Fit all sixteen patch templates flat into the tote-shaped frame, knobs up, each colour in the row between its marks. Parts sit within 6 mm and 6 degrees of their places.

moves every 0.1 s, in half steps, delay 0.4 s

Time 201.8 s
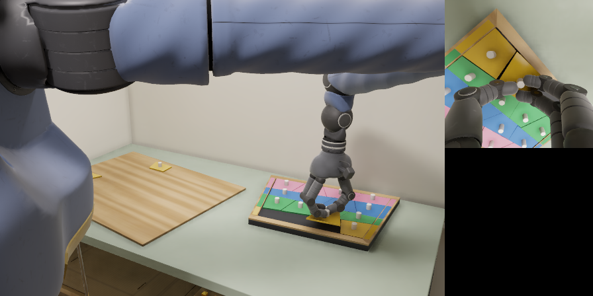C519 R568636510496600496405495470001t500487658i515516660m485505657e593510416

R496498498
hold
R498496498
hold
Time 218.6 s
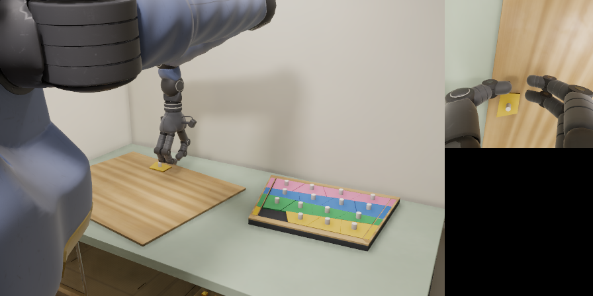C519 R453633606499600494453494412024t500476659i515523660m485522660e510502529

R478506518
R487512509
R492514503500498500500
R496512500
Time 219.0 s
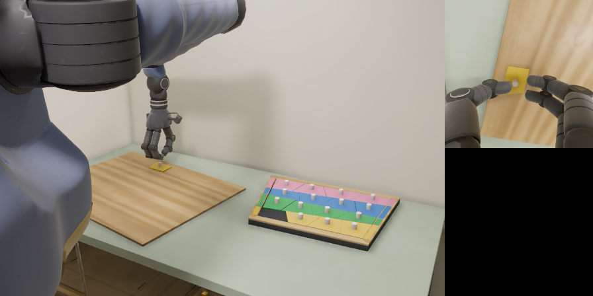C519 R442634616499600494459495409024t500476659i515523660m485522660e496505534

R498508498
R500506498
hold
hold
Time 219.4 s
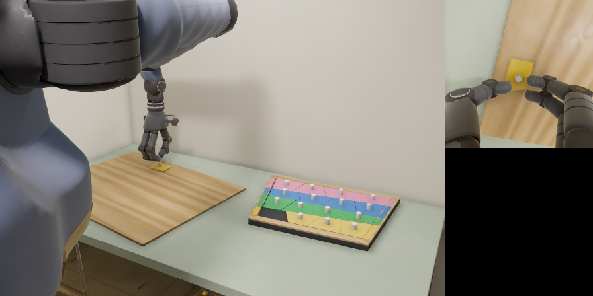C519 R440637617499600494460494409024t500476659i515523660m485522660e493507536

hold
hold
hold
R498506498t500505500i500495500m500495500
R498516498
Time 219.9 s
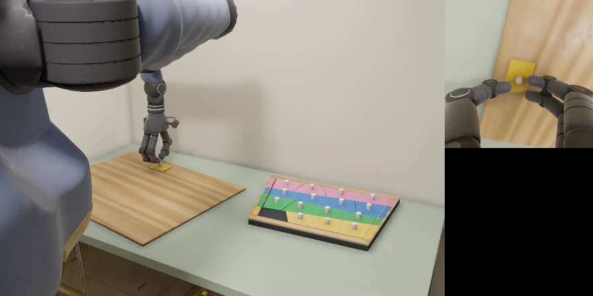C519 R441638617499600495460495409024t500476659i515523660m485522660e493508536

R498522496t500505500i500495500m500495500
R498520496t500503500i500495500m500495500
R498512498502500500500t500503500i500495500m500495500
Rt500503500i500495500m500495500
R498498498t500503500i500495500m500495500
Rt500504500i500499500m500495500
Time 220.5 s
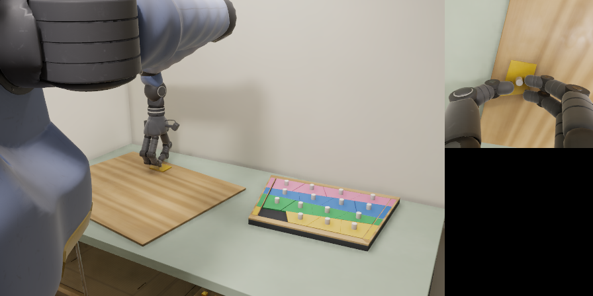C519 R441642617499600494459494409014t500481659i515518660m485518660e492511536

Rt500499500m500495500
R498498498t500500499i500498499m500500499
Rt500502498i500495498m500499498
Rt500505497i500494497m500498497
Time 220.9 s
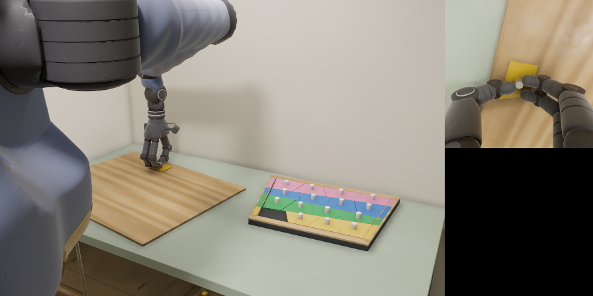C519 R441643617499600495460495409006t500484659i515513661m485512660e493511536

R498494498t500504498i500496498m500499499
R498482498500502500500i500496498m500499500e492492501
R501468494500504500500t500503499
R512456483500512500500t500502500i500496499m500500501
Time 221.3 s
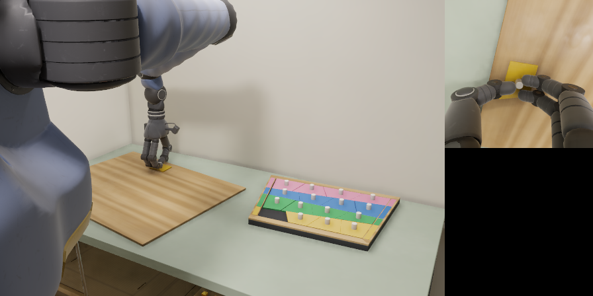C519 R441643617499600495460495409005t500484658i515513660m485509659e493511536

R529454467500526498500
R551462447500546498500t500502499i500496498
R571480427500564498500
R585494414500574498500t500503498
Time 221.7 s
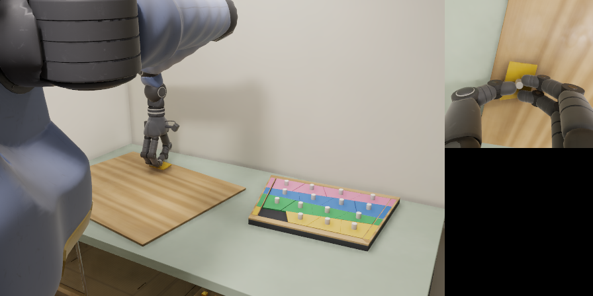C519 R441639617499600495457495410003t500485658i515513660m485508658e496507534

R589498406500582498500t500504498i500495497m500499499e623518436
R592498402500586500500i500494497m500498499e624516426
R594496399500588500500t500505498e621518417
R596496399500588500500t500505497
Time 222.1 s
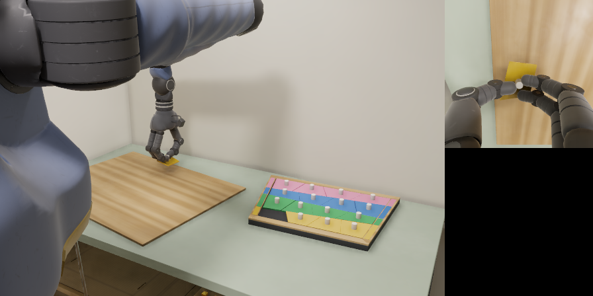C519 R454633604499600497426497432004t500485658i515513661m485508659e520507525

R598500397500588500500t500506497i500492496m500498499
R598500399500588500500
R598498401500588500500e592514396
R596498401498588502500
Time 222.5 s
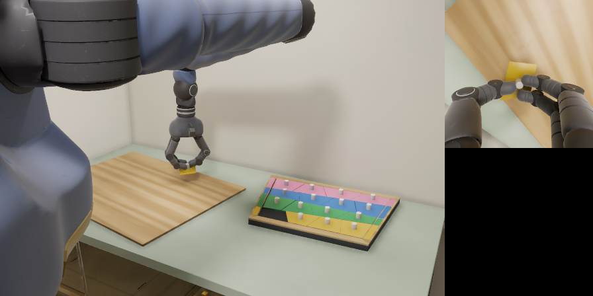C519 R474633583498600499400498490002t500485658i515513661m485507658e547509506

R596498399498588502500
R596498399500586502500e576508377
R592498402500584502500e566500380
R587496410500580502500
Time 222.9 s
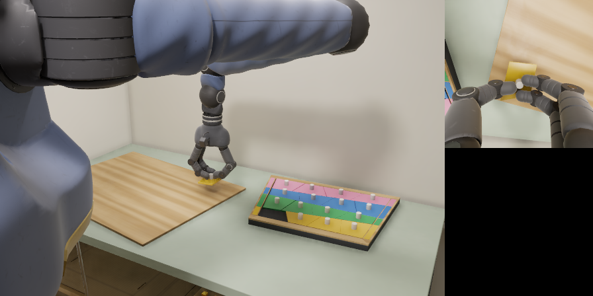C519 R496633562499600502416498554002t500485658i515513661m485505658e568513482

R580496417500574502500
R567498428500564502500
R556498439500554502500
R543500454500540502500
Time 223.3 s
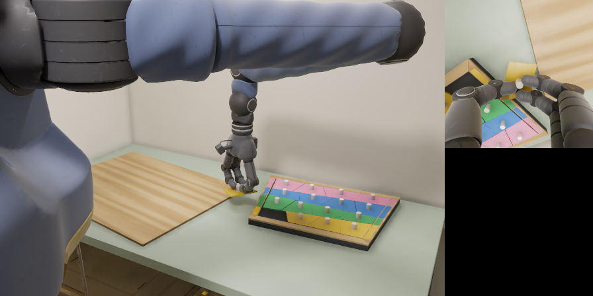C519 R517633541498600503465497594001t500485658i515513661m485505658e583514455

R534504465498530500500
R520508476498518500500t500504498
R509510487500510500500t500503499i500494497m500502501
R503512492t500502499
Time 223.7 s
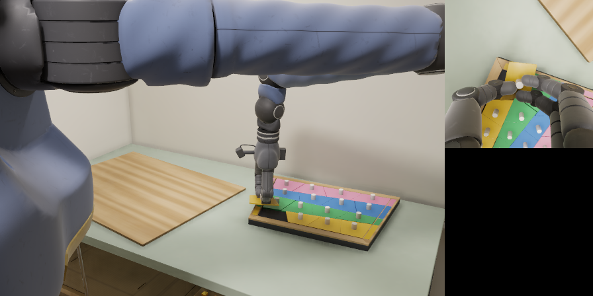C519 R531633526498600504510496599001t500485658i515513661m485505658e590515436

R500512496500502500500
R498510498m500501501
R498506498
hold
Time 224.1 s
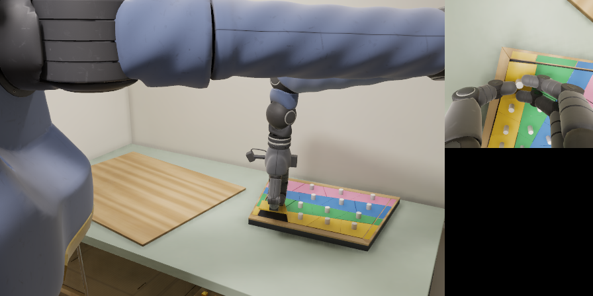C519 R536636522498600504523496597002t500485659i515513661m485506658e591515432

hold
hold
hold
hold
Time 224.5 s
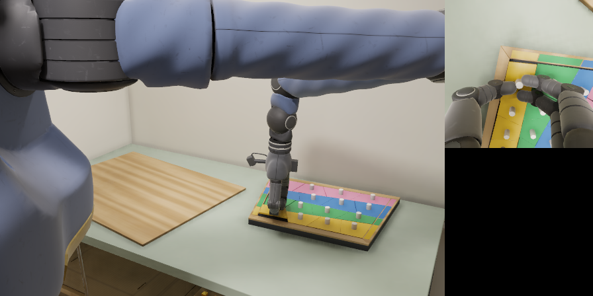C519 R536638522498600504523497597003t500485659i515513661m485507659e590516432

R498500500502502500500
R496502500504504502500
R496506500504502502500e501498494
R498508498
R498506500
R498504500
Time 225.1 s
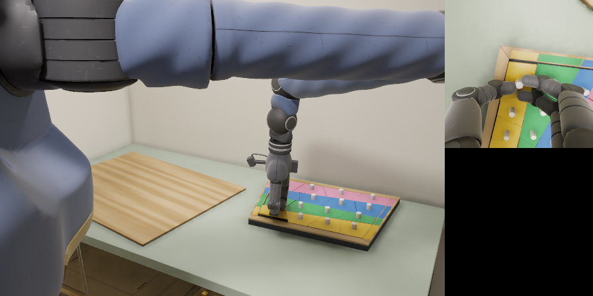C519 R536639522497600505525496597003t500485659i515513661m485507659e591516431

R498502500
R498502498
hold
Rt500503499
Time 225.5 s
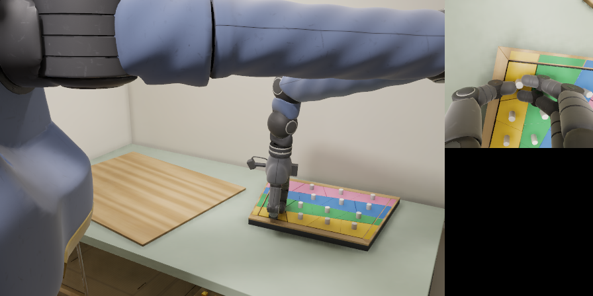C519 R536641522497600506525495597003t500485659i515513661m485507659e591516431

Ri500493497m500499500
Rt500504498m500499499
Rt500505498i500492496m500498499
hold
Rt500504498i500494497
Rt500501499i500498499m500501500
R498498498t500499500i500501500
R498496498t500497500i500502500m500503500
Rt500496500i500504500m500505500
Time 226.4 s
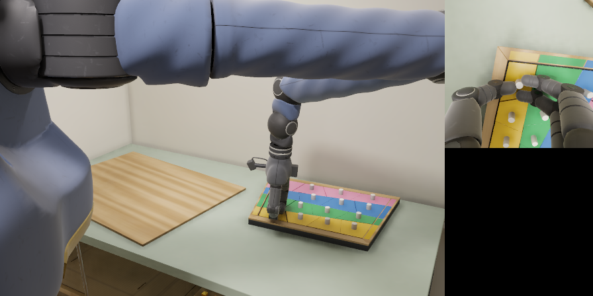C519 R536641522497600506525495597003t500485658i515513661m485506658e591516431

R496494500t500495500i500505500m500506500
R496492500t500491500i500508499m500513501
R498486498t500495501m500512502
R500476498
R502462500i500501500
R506448501
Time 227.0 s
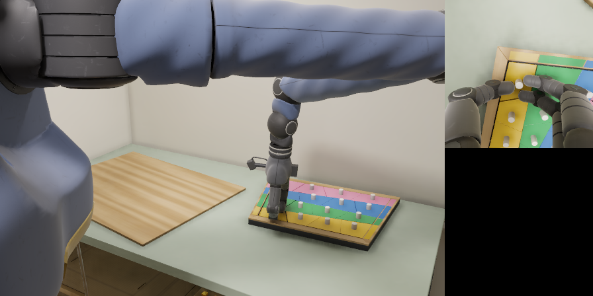C519 R535641522497600506525495597015t500479658i515519660m485513658e591516431

R514436503
R519430508m500501500
R527428511
R531428511
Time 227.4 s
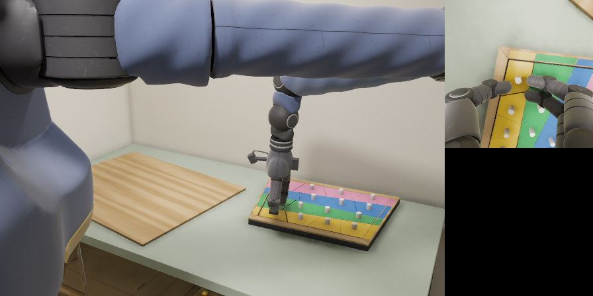C519 R537634523497600506525495597024t500476659i515523660m485522660e591514429

R529434509
R527442511e503484494
R519458508
R512470505
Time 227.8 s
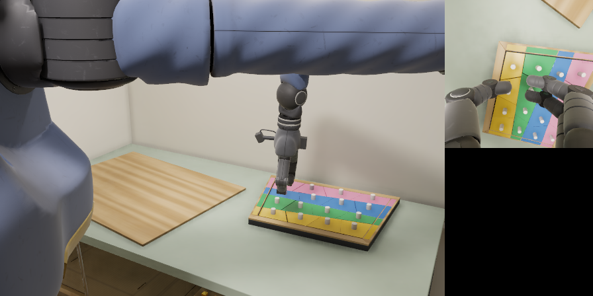C519 R543619525497600506525495597024t500476659i515522660m485522660e592511425

R506484501
hold
hold
R496498498
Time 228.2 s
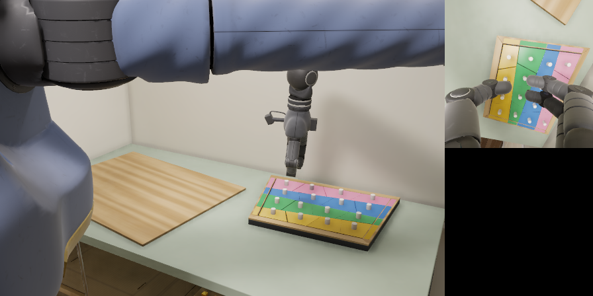C519 R547610527497600506524495597024t500476659i515522660m485523660e592509424

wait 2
Rt500496499i500504500m500504500
Rt500488500i500513501m500512501
Rt500485507i500516510m500516510
Rt500484512
